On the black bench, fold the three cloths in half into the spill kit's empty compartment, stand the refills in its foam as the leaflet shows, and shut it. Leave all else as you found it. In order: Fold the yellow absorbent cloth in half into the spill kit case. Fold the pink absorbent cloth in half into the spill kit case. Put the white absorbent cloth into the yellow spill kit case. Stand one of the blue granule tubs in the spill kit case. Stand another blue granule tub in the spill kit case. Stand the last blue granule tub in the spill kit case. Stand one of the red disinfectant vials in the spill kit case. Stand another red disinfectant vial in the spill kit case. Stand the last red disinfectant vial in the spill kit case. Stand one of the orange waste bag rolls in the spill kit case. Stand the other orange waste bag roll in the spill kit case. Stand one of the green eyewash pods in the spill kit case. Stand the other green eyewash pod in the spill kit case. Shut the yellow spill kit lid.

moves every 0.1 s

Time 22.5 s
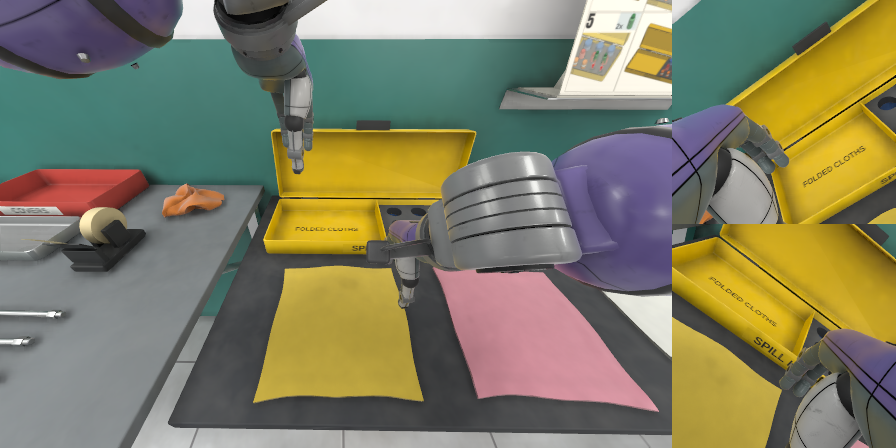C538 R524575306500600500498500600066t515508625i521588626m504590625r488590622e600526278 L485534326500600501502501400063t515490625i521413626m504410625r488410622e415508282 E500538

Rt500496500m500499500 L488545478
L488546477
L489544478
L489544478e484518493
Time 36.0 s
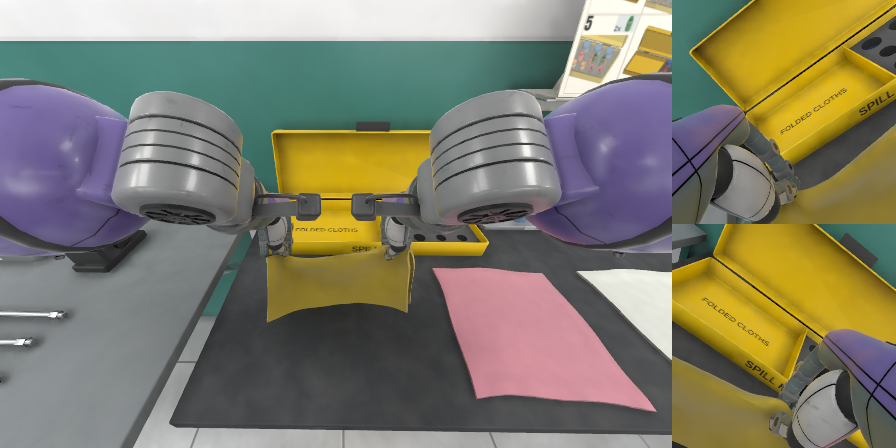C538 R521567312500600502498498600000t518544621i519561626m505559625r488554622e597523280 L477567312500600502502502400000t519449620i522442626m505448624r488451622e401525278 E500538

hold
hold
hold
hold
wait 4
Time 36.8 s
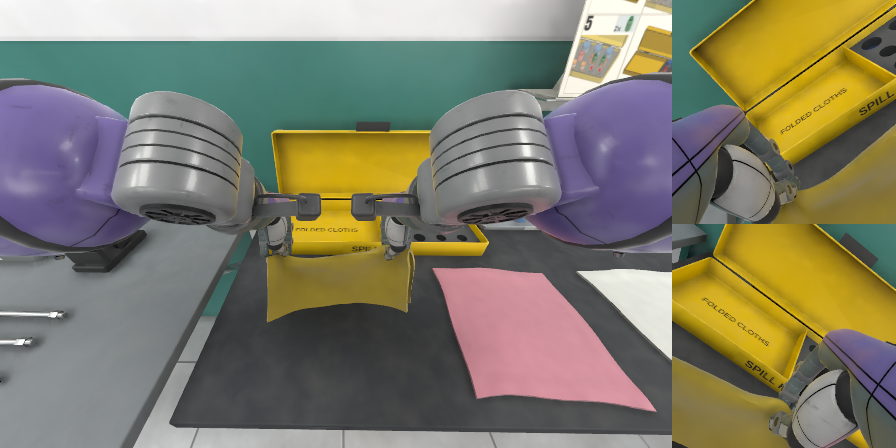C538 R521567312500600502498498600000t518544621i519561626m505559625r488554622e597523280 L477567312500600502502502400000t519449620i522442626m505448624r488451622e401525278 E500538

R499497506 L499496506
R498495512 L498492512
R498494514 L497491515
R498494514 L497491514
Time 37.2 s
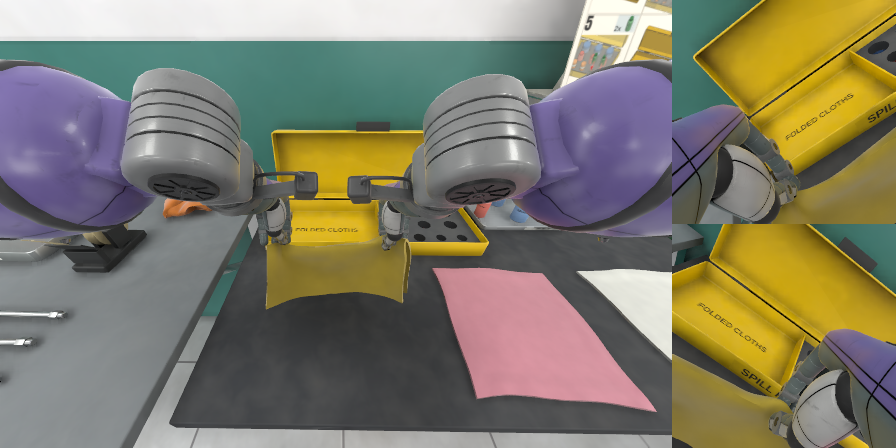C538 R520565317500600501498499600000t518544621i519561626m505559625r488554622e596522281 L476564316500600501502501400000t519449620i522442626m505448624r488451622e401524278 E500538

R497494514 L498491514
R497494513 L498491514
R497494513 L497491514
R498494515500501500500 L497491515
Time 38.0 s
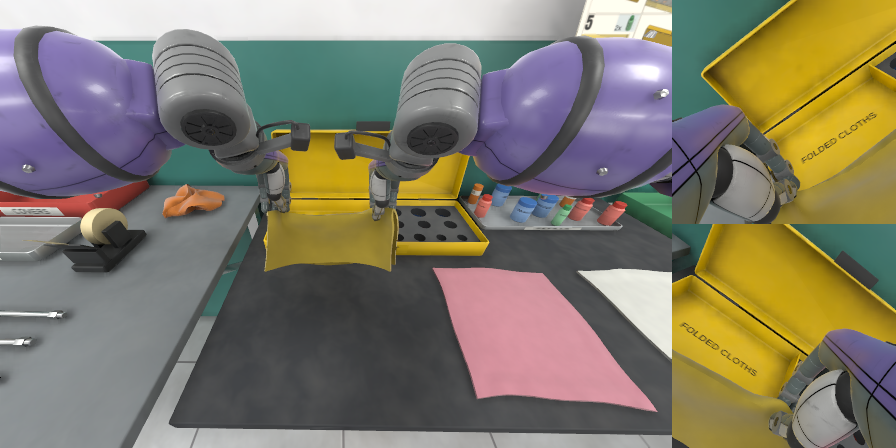C538 R517561332500600501499499600001t518544621i519561626m505559625r488554622e590521285 L473558332500600502501502400000t519449620i522442626m505448624r488451622e403522279 E500538

R497501524 L497499525
R497499525 L497499525
R497500525 L497500525
R497500525501501500500 L497500525
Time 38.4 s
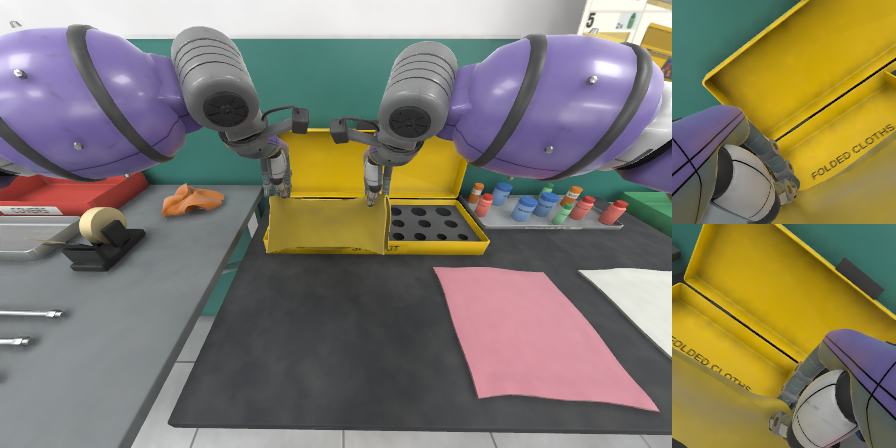C538 R516561343500600501499499600001t518544621i519561626m505559625r488554622e586521287 L472558343500600502501502400000t519449620i522442626m505448624r488451622e406522281 E500538

R497500524 L497500525
R496500524 L497499525
R497500525 L496500525
R497501524 L497500524
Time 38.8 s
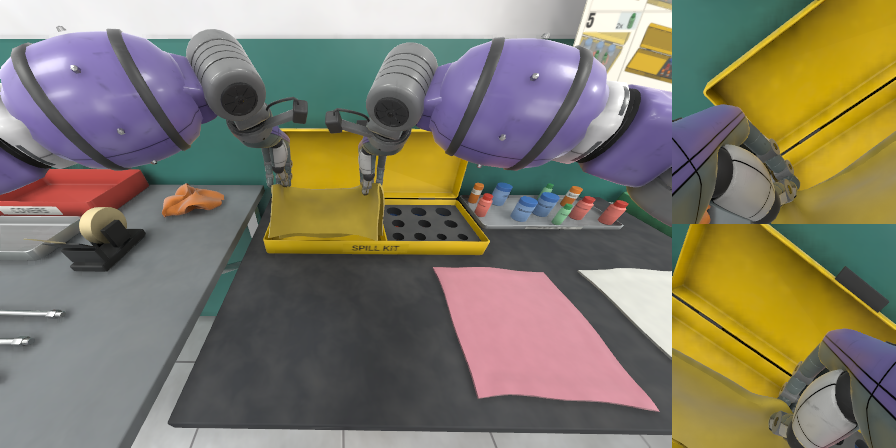C538 R514560354500600502500498600000t518544621i519561626m505559625r488554622e580521290 L470557354500600502501502400000t519449620i522442626m505448624r488451622e409523284 E500538

R498504520 L498504520
R499508516 L500507517
R500509514 L500509515
R500509514 L500509515
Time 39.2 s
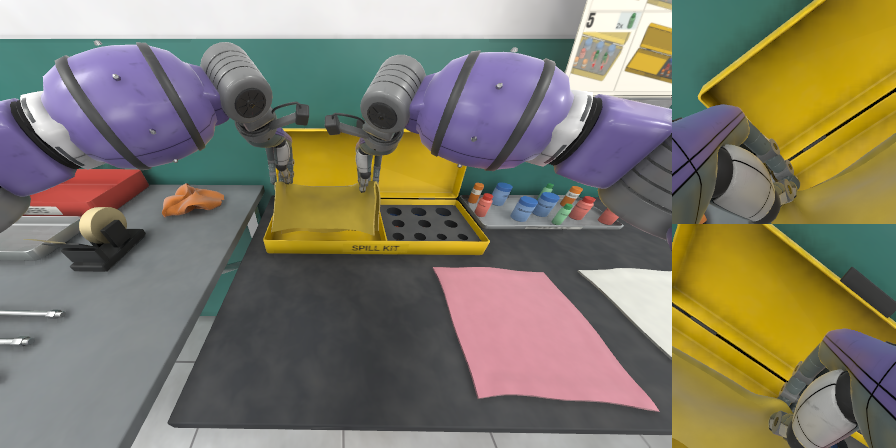C538 R514564361500600502500498600000t518544621i519561626m505559625r488554622e576523292 L470560361500600502501502400000t519449620i522442626m505448624r488451622e413525286 E500538

R500509514 L500509514
R500509513 L500509513
R500505508 L500506508
hold
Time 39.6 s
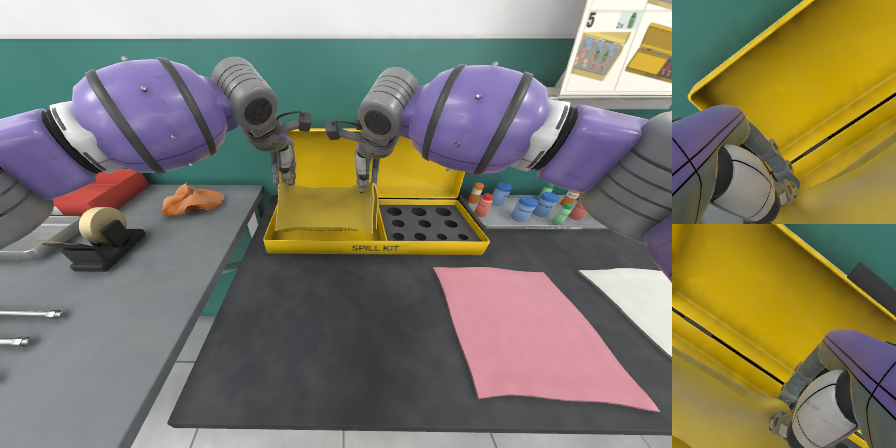C538 R514567365500600502500498600000t518544621i519561626m505559625r488554622e574525293 L470563366500600502501502400000t519449620i522442626m505448624r488451622e416526288 E500538

hold
hold
hold
hold
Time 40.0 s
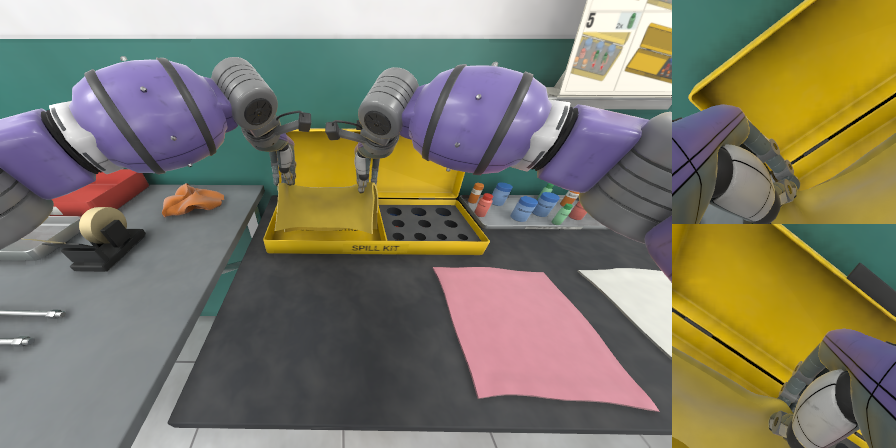C538 R514566365500600502500498600000t518544621i519561626m505559625r488554622e574525293 L470563366500600502501502400000t519449620i522442626m505448624r488451622e416526288 E500538

hold
hold
hold
hold
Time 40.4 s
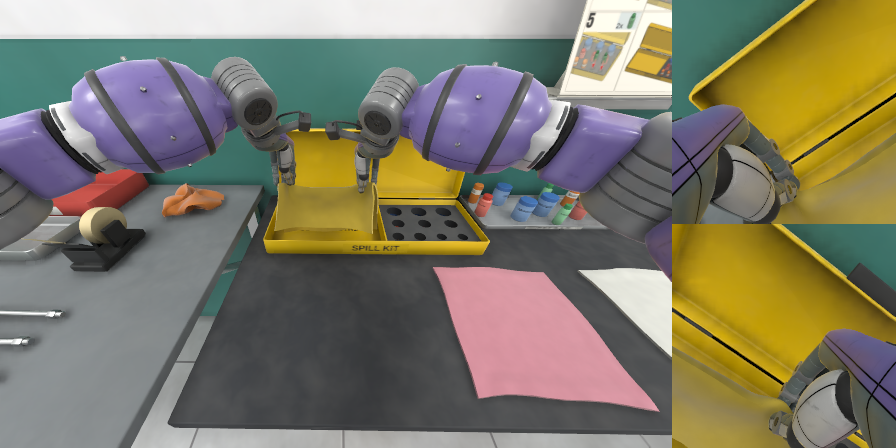C538 R514566365500600502500498600000t518544621i519561626m505559625r488554622e574525293 L470563366500600502501502400000t519449620i522442626m505448624r488451622e416526288 E500538

hold
hold
hold
hold
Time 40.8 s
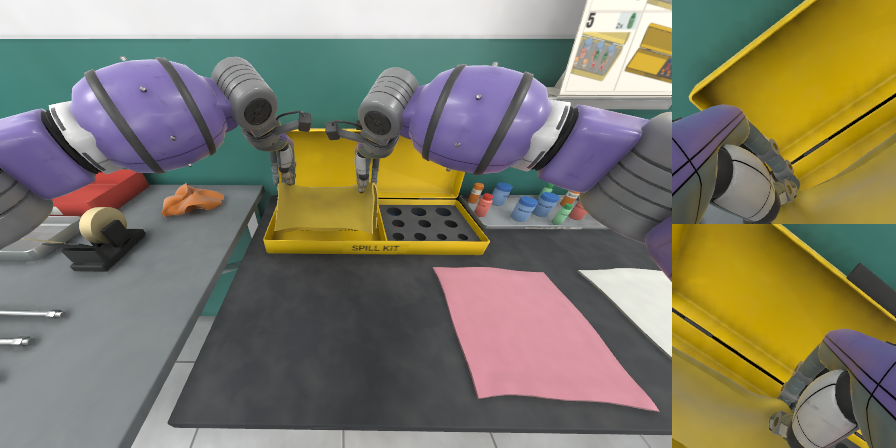C538 R514566365500600502500498600000t518544621i519561626m505559625r488554622e574525293 L470563366500600502501502400000t519449620i522442626m505448624r488451622e416526288 E500538

hold
hold
hold
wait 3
R501508498 L500508498
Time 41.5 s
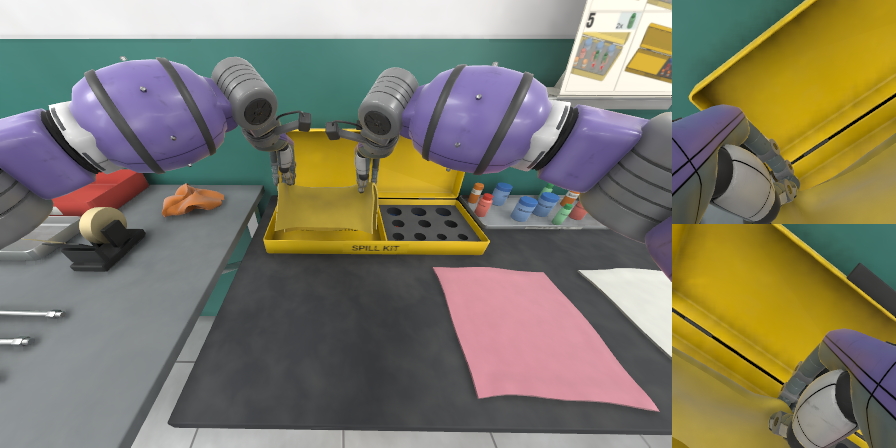C538 R514566365500600502500498600000t518544621i519561626m505559625r488554622e574525293 L470563366500600502501502400000t519449620i522442626m505448624r488451622e416526288 E500538

R501516495 L501516495
R501518493 L501517493
R500514493 L501514493499501500500
R500510501 L500510502
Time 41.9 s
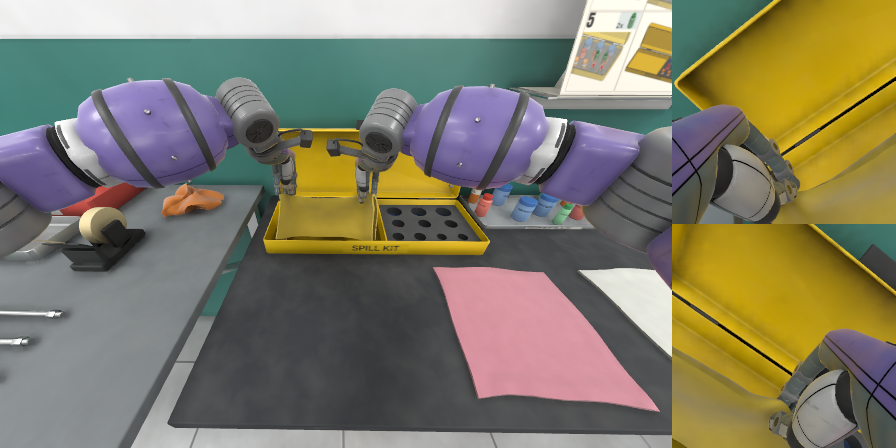C538 R514573363500600502500498600000t518544621i519561626m505559625r488554622e576528293 L470570363500600502500502400000t519449620i522442626m505448624r488451622e414529287 E500538

R500508510 L499509512
R500508516 L500509517
R500508516 L500508518
R500507513 L500508515
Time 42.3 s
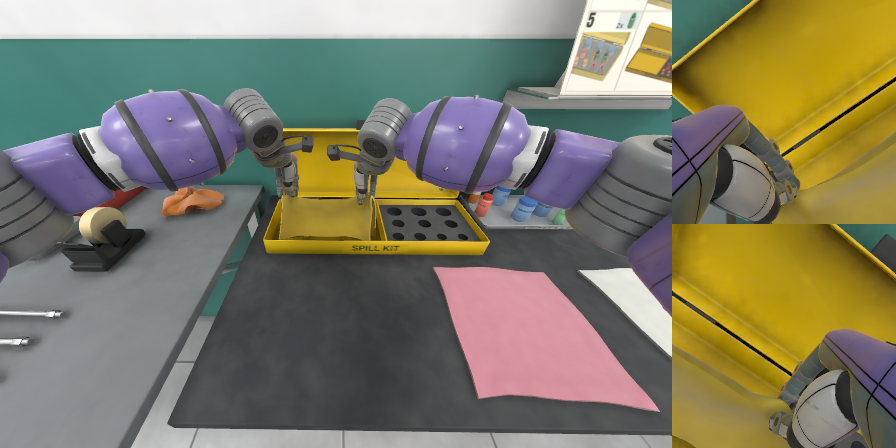C538 R514576368500600502500498600000t518544621i519561626m505559625r488554622e572530294 L470573369500600501500501400000t519449620i522442626m505448624r488451622e418531289 E500538

R500508511 L500509513
R500509511 L500511512
R500509511 L500511512
R500509511 L500510512t503471480
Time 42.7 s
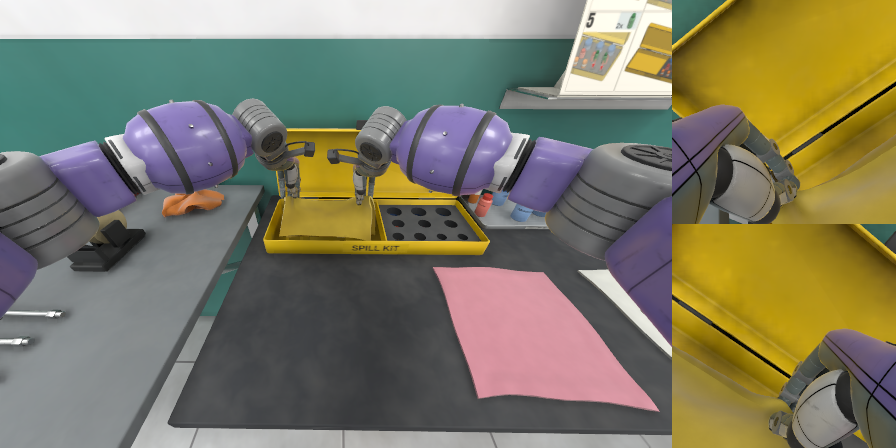C538 R514580373500600502500498600000t518544621i519561626m505559625r488554622e569532295 L470578375500600501500501400000t519449620i522442626m505448624r488451622e422533291 E500538

R500510510 L500510511
R499511510 L500511511
R500511509 L500513510
R500511508 L500513509
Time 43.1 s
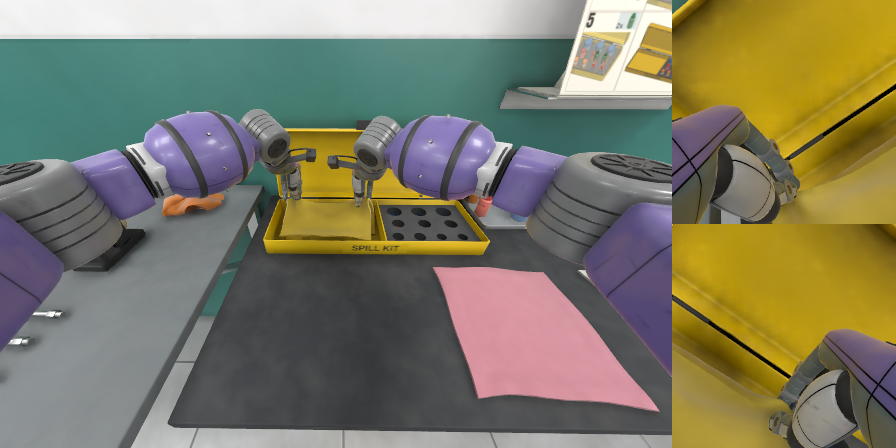C538 R514585377500600502500498600000t518544621i519561626m505559625r488554622e565535296 L470582379500600501500501400000t519449620i522442626m505448624r488451622e426536292 E500538

R500512508 L500513509
R500511509 L500513509
R500511508 L500513509
R500512507 L500513508
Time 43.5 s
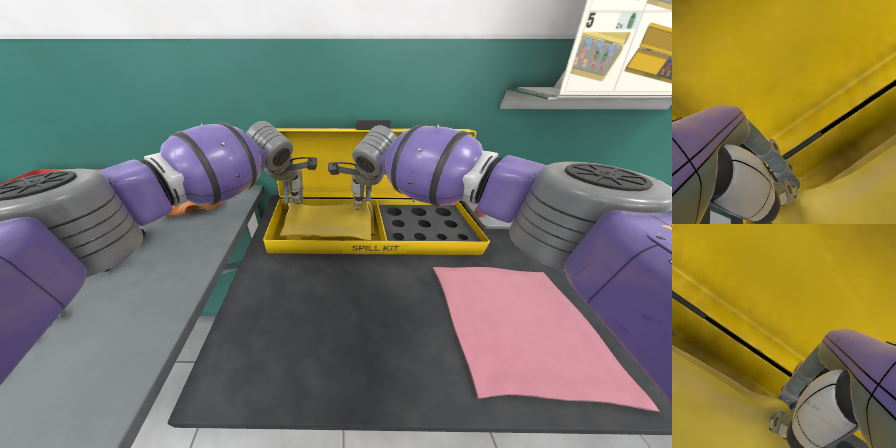C538 R514589381500600502500498600000t518544621i519561626m505559625r488554622e562537297 L470588383500600501500501400000t519449620i522442626m505448624r488451622e430539294 E500538

R500512505 L500513506
R500511505 L500513505
R500511505 L500513504
R500512504 L500513505
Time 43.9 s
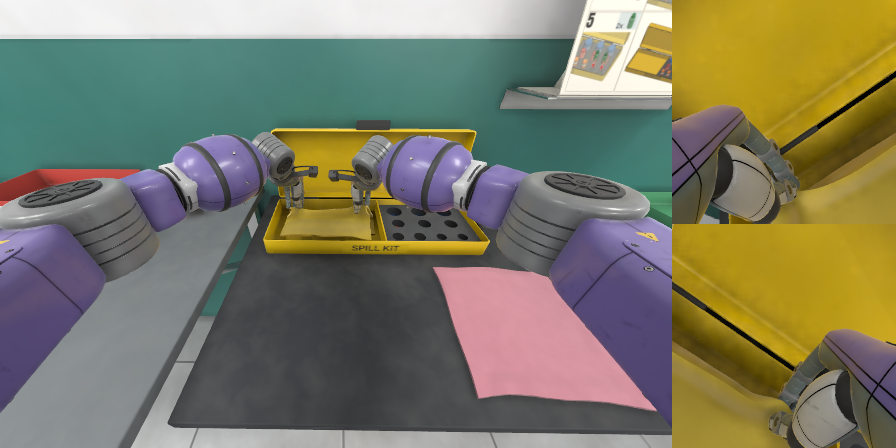C538 R514594383500600502500498600000t518544621i519561626m505559625r488554622e559540297 L470594386500600501500501400000t519449620i522442626m505448624r488451622e433542294 E500538

R500511504 L500512505
R500506503 L500507503
hold
R500501500
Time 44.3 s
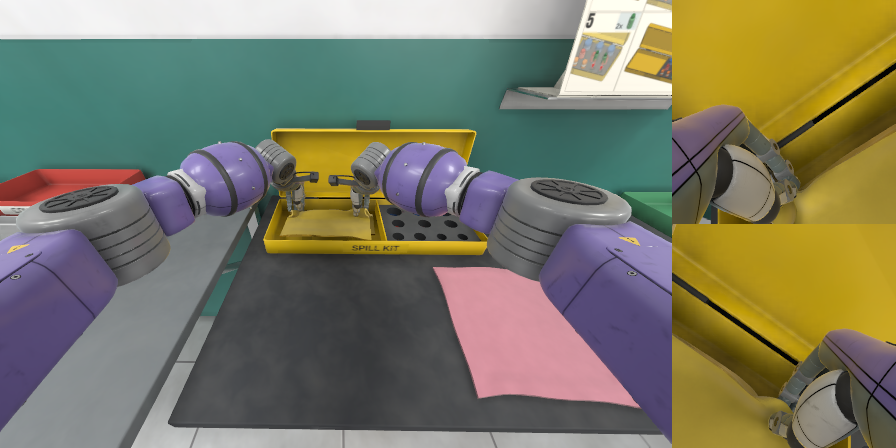C538 R514597384500600502500498600000t518545621i519561626m505559625r488554622e557542298 L470597387500600502500502400000t519449620i522443626m505449624r488451622e435543295 E500538

hold
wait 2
Rt503530483i501475489m500489495r500501500 Lt502475484i497525488m500508495r500498500
Rt500512494i502487495m499497498r500506500 Lt499493495i498512494m500498498r499491500
R500500500t498490502i501501499m499505500r500512500 Lt497516503i499496498m499489500r500488500
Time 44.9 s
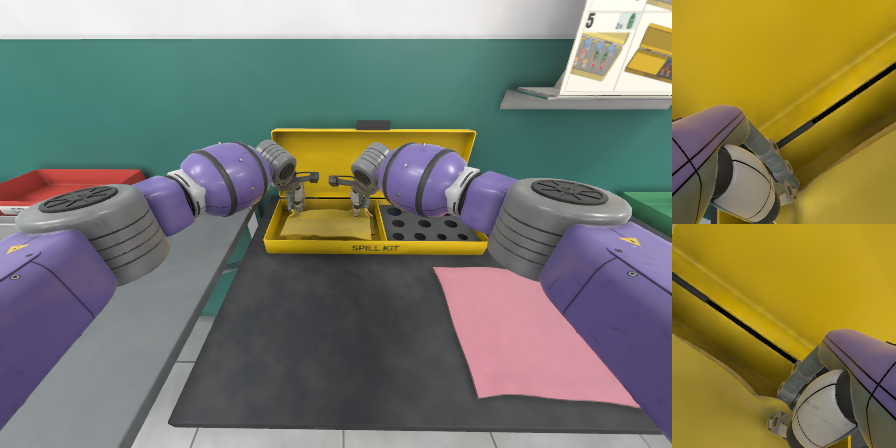C538 R514597384500600502500498600001t518544621i521561626m504559625r488556622e557542298 L470597387500600502500502400000t518449620i522442626m505448624r487448622e435543295 E500538

Rt497482503i500506500m500508500r500512500 Lt497525505i500490500m499486502r500485500
Rt496480503i500507500m500508500 Lt496527505i500488501m499482504
Ri500505500 Lt498518502i500494500m499481504r500493500
Rt499497500i500501500m500501500 Lt500505500i500499500m499482503r500496500
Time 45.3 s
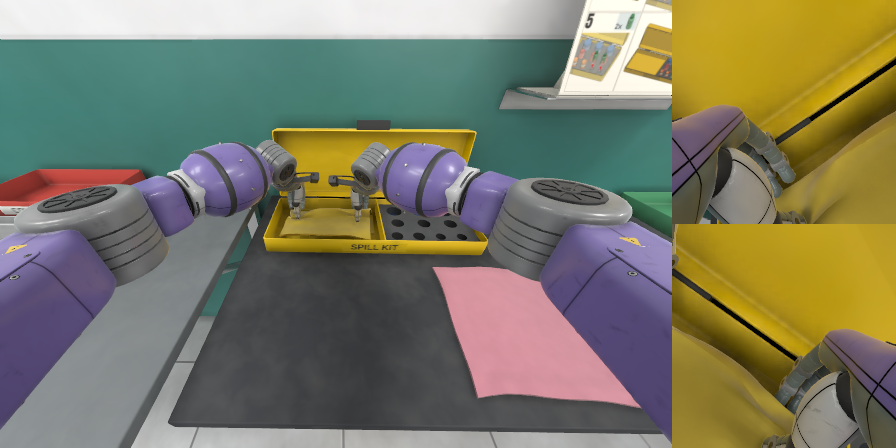C538 R514597384500600502500498600029t515524624i521568625m504568625r488568622e557542298 L470597387500600502500502400027t514477624i521433625m504438624r487433622e435543295 E500538

Rt500501500 L499501501t500498500m499484503r500499500
Lm499486502
Lt500498500
hold
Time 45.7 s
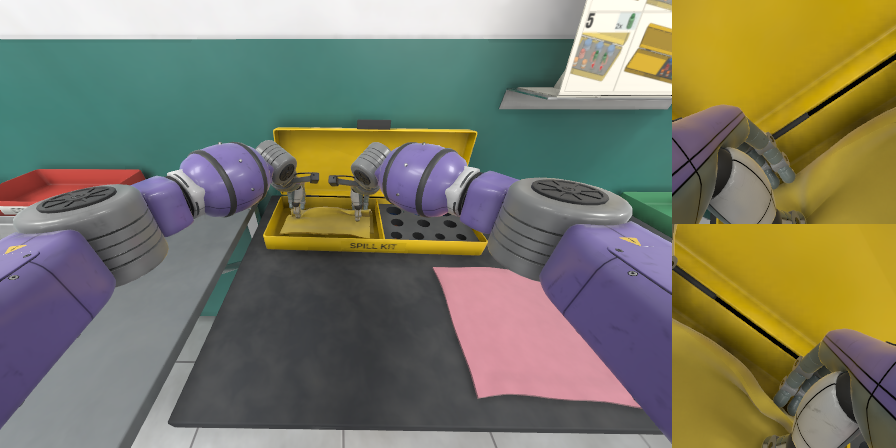C538 R514597384500600502500498600027t515526624i521568625m504568625r488568622e557542298 L470597387500600502500502400028t515474624i521433626m504428625r487432622e435543295 E500538

L499500501m500494501
R500500501 L499499501t500499500i500501500r500502500
R500499501 Lt501494499i499504499m500501500r500504500
R500499500 L499499500t501489497i499507498m500505498
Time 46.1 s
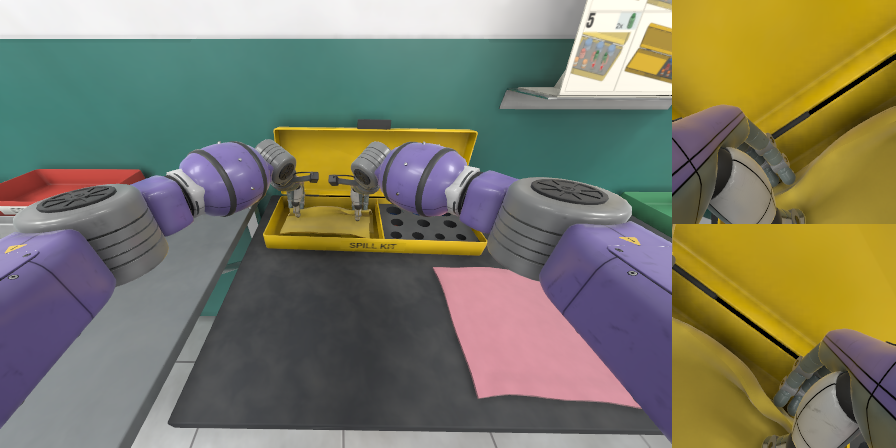C538 R514597384500600502500498600027t515526624i521568625m504568625r488568622e557542297 L470597387500600502500502400024t515470624i521436625m504427626r487435622e435543295 E500538

L500499499t501488497i500507498m500506498
R500496499 L500495498t499506501i500496501m500505500r500497500
R500490499 L500490498
R500485498 L500486497
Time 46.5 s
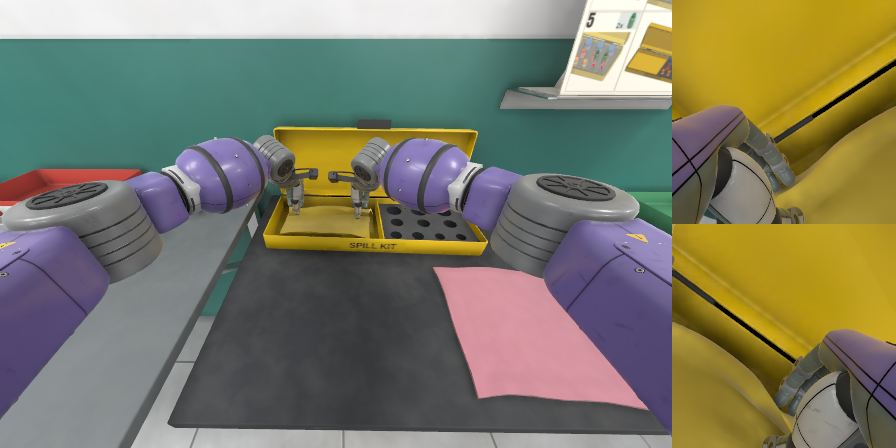C538 R514594384500600502500498600027t515526624i521568625m504568625r488568622e558541297 L470594386500600502500502400024t515472624i521434625m504433625r487433622e433542294 E500538

R500485497 L500485496t500503501
R500485497 L500485496
R500485498 L500484497
R500483496t500494500i500506500m500506500r500506500 L500482494t500505500i500494500m500494500r500494500
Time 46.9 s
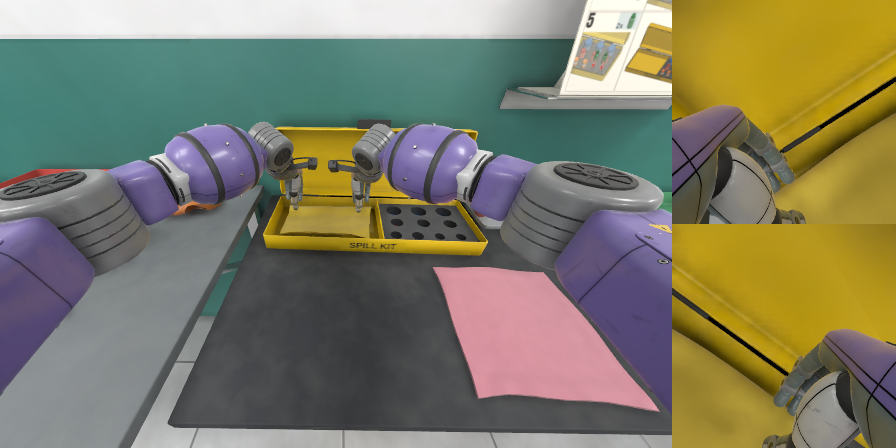C538 R514588383500600502500498600028t515526624i521568625m504568625r488568622e560537297 L470587384500600502500502400026t515474625i521433626m504433625r487432622e431539294 E500538

R500480490i500507500m500507500r500507500 L501480488t500507500i500493500m500493500r500493500
R501477487 L500478484
R500476486 L500476483
R500477486 L500477484r500499500
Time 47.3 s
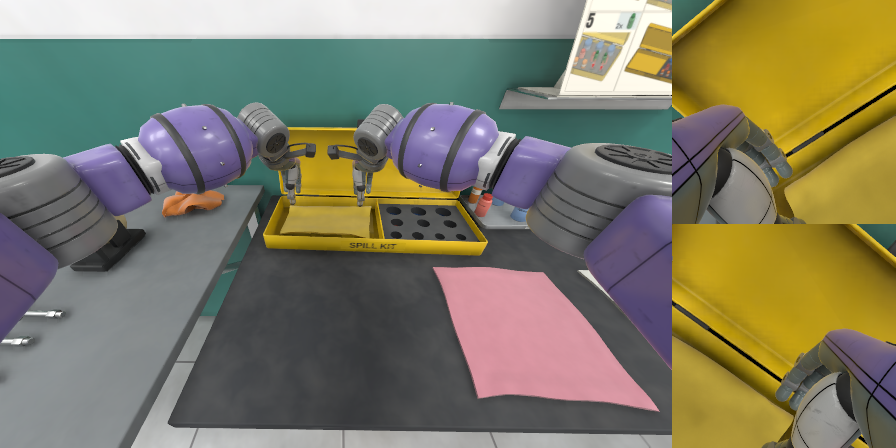C538 R514578377500600503500497600040t515520624i521574625m504575625r488575622e565532296 L470577378500600502500502400039t515480625i521426626m504426625r487426622e425534292 E500538

R500476486 L500477484
R501479483t500495500i500505500m500505500r500505500 L500479481t500505500i500495500m500496500r500496500
R500482476t500490500i500509500m500509500r500509500 L500482475500499500500t500509500i500491500m500491500r500491500
R500484471499499500500 L500484470i500492500e482488491
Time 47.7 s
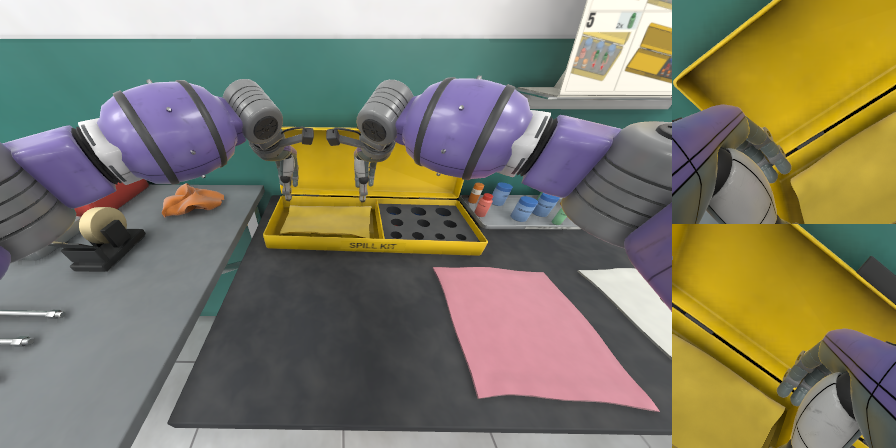C538 R514569368500600503500497600053t514513624i521581626m504581625r488581622e571527294 L470569368500600503501503400052t514486625i521420626m504420625r487419622e418530289 E500538

R501485470 L500485468
R501484470 L500485468499499500500
R500485470499499500500 L500486469
R500488476 L500488476
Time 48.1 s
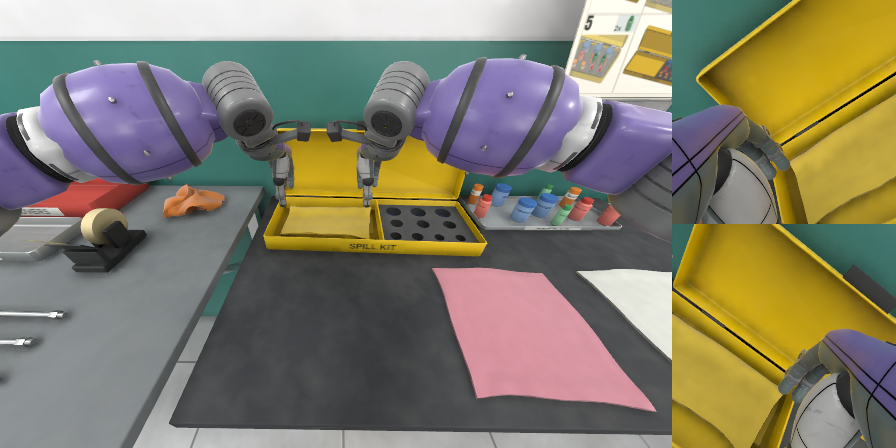C538 R514564356500600502498498600059t514510624i521583625m504583625r488584622e579524291 L470564355500600503502503400057t514489625i521417626m504417625r487416622e410526285 E500538

R500495488 L500494488
hold
hold
hold
